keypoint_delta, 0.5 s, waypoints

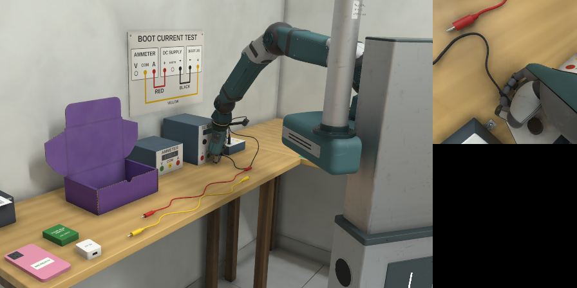R 31 525 1611, 13 68 72, -44 69 -58, 0, tips 18 35 106, 20 56 109, 7 45 63. Base. Camera 544, 1 28 96, 100 -3 0

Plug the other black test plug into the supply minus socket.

R502501498506488509492511489t500489502i497512498m500499507 B500500500
